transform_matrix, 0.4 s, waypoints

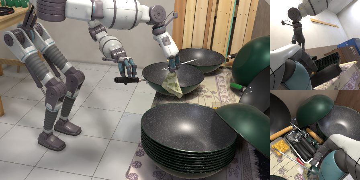R 886 -153 817, 2 44 -90, 64 -70 -32, 25, tips 22 33 153, 30 79 155, 6 79 155. L 620 -94 664, 47 -62 -62, -58 31 -75, 53, tips 21 -21 153, 30 -94 155, 6 -95 154. Base. Camera 1251 -1411 1347, -36 81 -46, 91 42 2
right matrix: 0.769 0.639 0.025 0.886 0.566 -0.698 0.438 -0.153 0.297 -0.323 -0.899 0.817; gripper: 0.025; thumb: 0.022 0.033 0.153; index: 0.030 0.079 0.155; middle: 0.006 0.079 0.155
left matrix: -0.665 -0.577 0.474 0.620 -0.716 0.313 -0.624 -0.094 0.212 -0.755 -0.621 0.664; gripper: 0.053; thumb: 0.021 -0.021 0.153; index: 0.030 -0.094 0.155; middle: 0.006 -0.095 0.154
base: 0.000 0.000 0.000

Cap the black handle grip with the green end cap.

right matrix: 0.751 0.642 0.156 0.961 0.532 -0.728 0.433 -0.095 0.391 -0.242 -0.888 0.822; gripper: 0.010; thumb: 0.024 0.056 0.147; index: 0.030 0.065 0.150; middle: 0.006 0.071 0.152
left matrix: -0.666 -0.580 0.469 0.620 -0.714 0.317 -0.624 -0.094 0.213 -0.750 -0.626 0.664; gripper: 0.052; index: 0.029 -0.094 0.155
base: 0.001 -0.001 0.000
